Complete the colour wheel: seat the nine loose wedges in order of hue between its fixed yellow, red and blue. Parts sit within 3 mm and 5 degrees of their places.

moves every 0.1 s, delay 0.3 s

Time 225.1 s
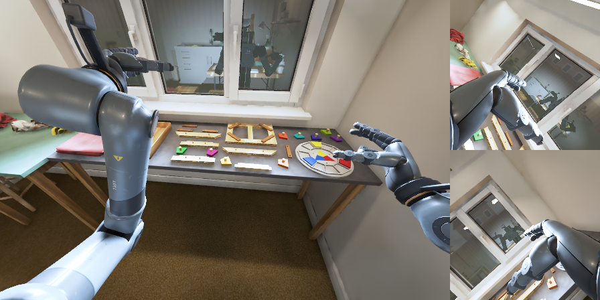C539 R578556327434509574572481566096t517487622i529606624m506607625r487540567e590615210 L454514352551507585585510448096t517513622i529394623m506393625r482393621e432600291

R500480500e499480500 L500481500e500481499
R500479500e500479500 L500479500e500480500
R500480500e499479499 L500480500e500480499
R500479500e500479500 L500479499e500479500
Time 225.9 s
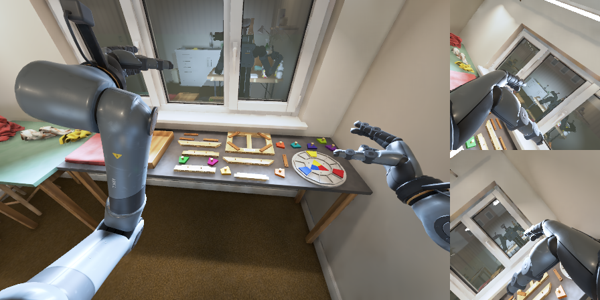C539 R578555327434509574572481566096t517487622i529606624m506607625r487540567e590614210 L454514352551507585585510448096t517513622i529394623m506393625r482393621e433600291

R500479500e500479499 L500479500e500479500
R500479500e500479500 L500479500e500479500
R500480500e499479499 L500480500e499480499
R500479500e499479500 L500479500e500479500
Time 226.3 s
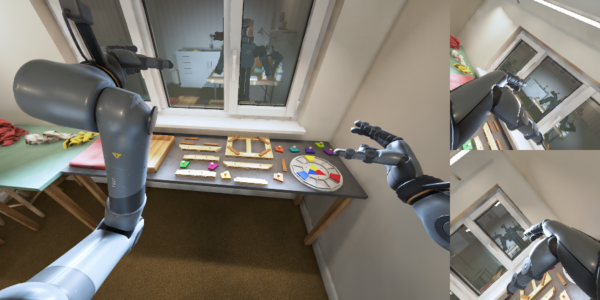C539 R578555327434509574572481566096t517487622i529606624m506607625r487540567e590615210 L454514352551507585585510448096t517513622i529394623m506393625r482393621e433600291

R500479500e500479500 L500479500e500479500
R500478500e500479500 L499479500e500479500
R500479500e499479499 L500479500e500479499
R500478499e500478499 L500478499e500478500
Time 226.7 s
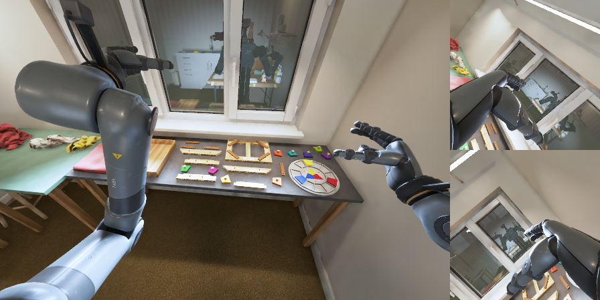C539 R578555327434509574572481566096t517487622i529606624m506607625r487540567e590615210 L454514352551507585585510448096t517513622i529394623m506393625r482393621e432600291

R500479499e500479499 L500478499e500479500
R500480500e500479500 L500479500e500480500
R499482500e498480498 L500483500e499482497
R500487500e496481496 L500487500e498486494
